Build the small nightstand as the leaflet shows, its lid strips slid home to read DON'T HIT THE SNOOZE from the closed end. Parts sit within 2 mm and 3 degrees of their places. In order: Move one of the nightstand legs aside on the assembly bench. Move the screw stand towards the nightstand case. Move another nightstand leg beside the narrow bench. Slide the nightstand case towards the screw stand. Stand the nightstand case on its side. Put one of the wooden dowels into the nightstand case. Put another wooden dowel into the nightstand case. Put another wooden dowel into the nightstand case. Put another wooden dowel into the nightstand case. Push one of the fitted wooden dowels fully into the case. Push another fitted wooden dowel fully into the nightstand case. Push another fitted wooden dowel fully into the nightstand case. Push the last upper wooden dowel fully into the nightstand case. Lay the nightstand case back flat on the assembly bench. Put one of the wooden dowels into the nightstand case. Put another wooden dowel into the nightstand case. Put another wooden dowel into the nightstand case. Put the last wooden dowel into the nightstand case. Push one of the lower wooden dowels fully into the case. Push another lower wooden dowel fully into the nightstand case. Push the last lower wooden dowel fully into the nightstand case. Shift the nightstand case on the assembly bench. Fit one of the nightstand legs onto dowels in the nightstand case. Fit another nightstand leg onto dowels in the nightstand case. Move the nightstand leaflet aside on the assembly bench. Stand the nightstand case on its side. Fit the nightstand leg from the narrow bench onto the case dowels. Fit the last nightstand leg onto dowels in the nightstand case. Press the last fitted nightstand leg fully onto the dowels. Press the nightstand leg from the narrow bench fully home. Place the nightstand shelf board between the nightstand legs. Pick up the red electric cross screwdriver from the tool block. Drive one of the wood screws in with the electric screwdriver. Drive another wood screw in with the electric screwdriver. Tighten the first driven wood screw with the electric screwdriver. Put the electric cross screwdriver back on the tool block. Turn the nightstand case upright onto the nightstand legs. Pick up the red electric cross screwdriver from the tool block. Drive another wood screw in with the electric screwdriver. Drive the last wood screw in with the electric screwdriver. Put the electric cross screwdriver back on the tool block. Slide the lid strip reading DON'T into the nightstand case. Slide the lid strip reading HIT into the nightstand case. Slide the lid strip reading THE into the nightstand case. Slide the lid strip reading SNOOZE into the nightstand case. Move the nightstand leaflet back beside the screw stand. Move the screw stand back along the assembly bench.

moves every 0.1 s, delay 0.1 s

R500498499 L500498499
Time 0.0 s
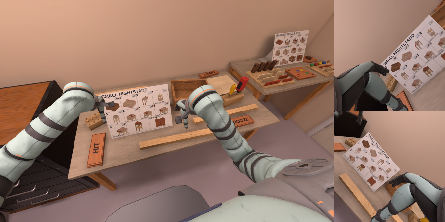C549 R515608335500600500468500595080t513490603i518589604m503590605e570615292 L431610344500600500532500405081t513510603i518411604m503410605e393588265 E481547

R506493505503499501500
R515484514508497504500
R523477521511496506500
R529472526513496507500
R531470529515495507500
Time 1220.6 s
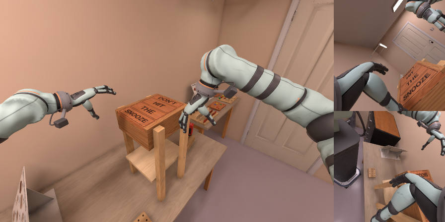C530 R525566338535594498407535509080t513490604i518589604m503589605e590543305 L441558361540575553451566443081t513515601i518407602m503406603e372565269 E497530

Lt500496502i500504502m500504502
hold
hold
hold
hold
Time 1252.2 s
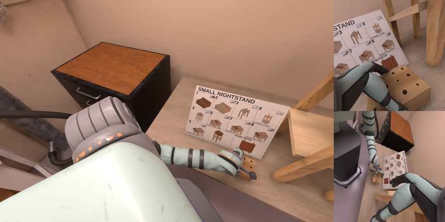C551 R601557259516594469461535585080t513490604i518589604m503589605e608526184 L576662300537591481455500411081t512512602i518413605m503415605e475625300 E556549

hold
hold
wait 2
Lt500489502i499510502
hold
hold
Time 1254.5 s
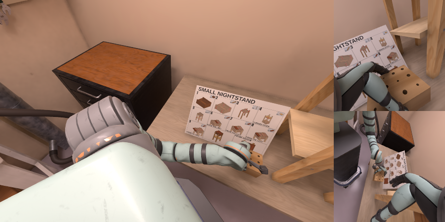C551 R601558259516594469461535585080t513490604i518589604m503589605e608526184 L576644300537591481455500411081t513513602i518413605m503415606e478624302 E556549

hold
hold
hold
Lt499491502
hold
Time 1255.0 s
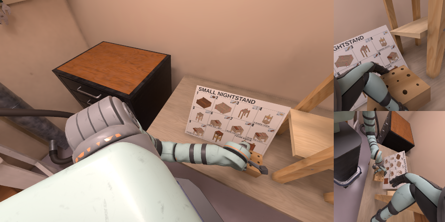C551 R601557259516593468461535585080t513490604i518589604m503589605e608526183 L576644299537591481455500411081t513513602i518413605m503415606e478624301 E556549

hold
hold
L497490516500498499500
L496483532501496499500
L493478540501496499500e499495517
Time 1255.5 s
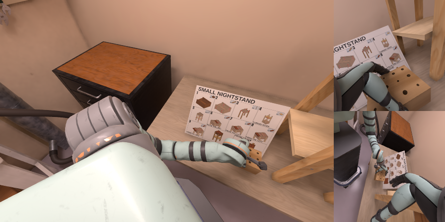C551 R601557259516594469461535585080t513490604i518589604m503589605e608526184 L576641306538591483457501410081t513513602i518413605m503416606e478624304 E556549

L489474544501495499500e496494520
L485471544501494499500e495494518
L481469542501495499500e493494516
L478469540501495499500e492494515
L475469538502495499500e491494514
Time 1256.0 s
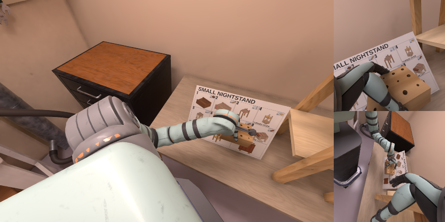C551 R601557259516594468461535585080t513490604i518589604m503589605e608526183 L569628328541590487465502406081t513513602i518413605m503416606e475621311 E556549

L472469536502495500500e490494513
L470469535501495500500e489494513
L468469533501495499500e488493513
L467471532501495499500e486493513
L465472531501495499500e485492513
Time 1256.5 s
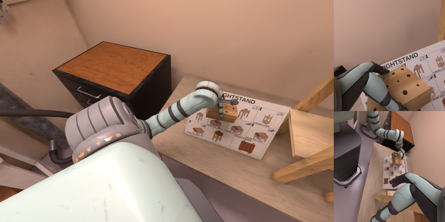C551 R601558259516594468461535585080t513490604i518589604m503589605e608526183 L553612348544590492474504404081t513513602i518413605m503416606e468618319 E556549

L463473531501495500500e482491513
L461476531501495500500e479490512
L460479530501496500500e477490510
L459484531501496499500i499508502m502512500e474492507
L458488532501495499500
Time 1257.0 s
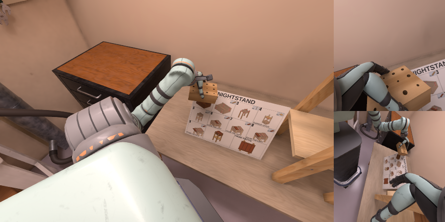C551 R602558259516594468461535585080t513490604i518589604m503589605e608526183 L531600367546589497482506402081t513513602i518413605m503416606e454612326 E556549

L459497532501495500500
L461506533502495500500
L466518532502495499500
L472529530501495499500
L481538527501496500500
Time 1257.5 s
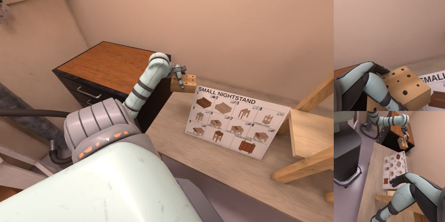C551 R602557259516593468461535585080t513490604i518589604m503589605e609526183 L512607386547588502491507401081t513513602i518413605m503416606e442612320 E556549

L489543524501497500500
L496547520501497500500
L501549518
L505550516501498500500
L507550514
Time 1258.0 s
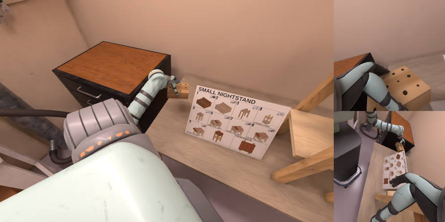C551 R602557259516593468461536585080t513490604i518589604m503589605e608526183 L509633399547588505495508400081t512513602i518414605m503416606e445616315 E556549

L510550512
L511549511501499500500
L511549508
L509546505500499500500
L505537501
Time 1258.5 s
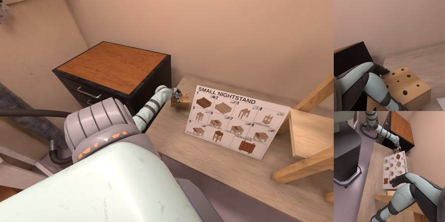C551 R602557259516593468461536585080t513490604i518589604m503589605e608526183 L513659405547588507497509400081t512513602i518414605m503416606e452618315 E556549

L503527498
L502516497
L501508498
L500502498
L500499498
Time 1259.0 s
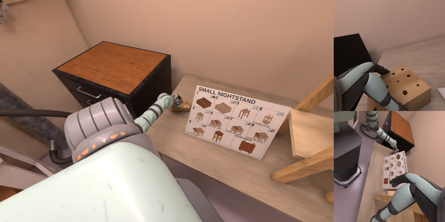C551 R601557259516593468461536585080t513490604i518589604m503589605e608526183 L514671405547588507497509400081t512513602i518414605m503416606e457618317 E556549

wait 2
L500499499t500493502i500506502m500509501
Lt500498501i500502501m500503501
Lt500501500i500499500m500499500
Lt500501499
Lt500501499i500498500m500498500
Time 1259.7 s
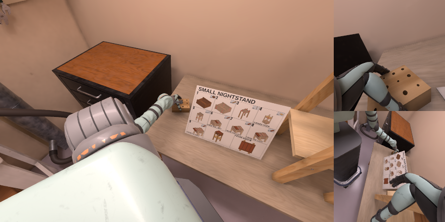C551 R602557259516593468461535585080t513490604i518589604m503589605e608526183 L514671405547588507497509400081t513515601i518413605m503415606e457618317 E556549

Lt500502499i499498499m500498500
Lt500505497i499493496m500493497
Lt501510493i500485490m500485491
Lt500508494i500485490
Lt500503498i500492494
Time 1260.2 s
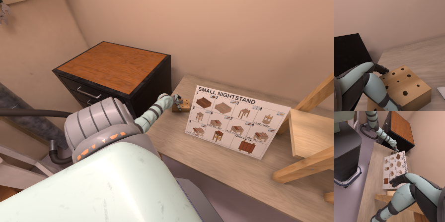C551 R602557259516593468461535585080t513490604i518589604m503589605e608526183 L514671405547588507497509400081t513522598i517406602m503406603e457618317 E556549

Lt500498501
Lt500498501
Lm500499500
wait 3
L499497499
L497492499
L493486498
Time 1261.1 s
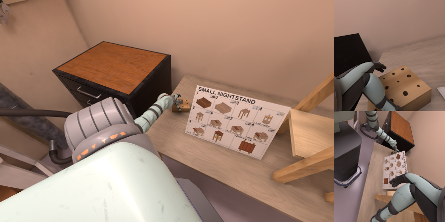C551 R602557259516593468461535585080t513490604i518589604m503589605e608526183 L514670405547588507497509400081t513524595i517398596m503397597e457618317 E556549

L489478497
L487470497
L488461498
L492453498
L496450498
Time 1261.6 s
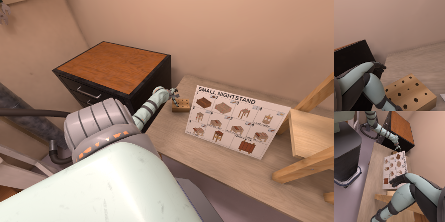C551 R602557259516593468461536585080t513490604i518589604m503589605e608526183 L508652405547588507498509400081t513524595i517398596m503397597e448617315 E556549

L499452498
L500459499
L500468499
L500482499
hold
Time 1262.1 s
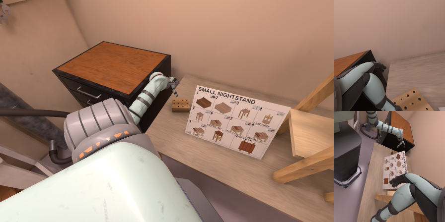C551 R602557259516593468461536585080t513490604i518589604m503589605e608526183 L508634404547588507498509400081t513524595i517398596m503397597e446615318 E556549

hold
hold
hold
hold
L500498498
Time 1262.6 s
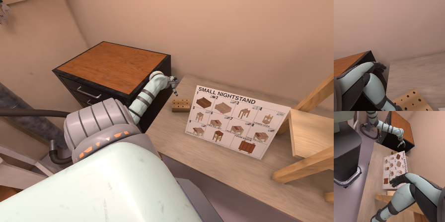C551 R602557259516593468461535585080t513490604i518589604m503589605e608526183 L508634404547588507497509400081t513524595i517398596m503397597e445614318 E556549

hold
L500498499
hold
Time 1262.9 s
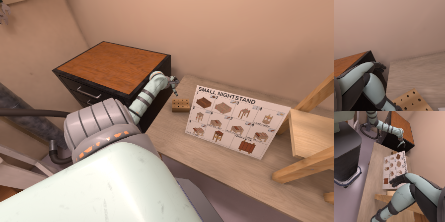C551 R602557259516593468461535585080t513490604i518589604m503589605e608526183 L508634404547588507497509400081t513524595i517398596m503397597e446614318 E556549

hold
hold
hold
hold
hold
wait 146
done
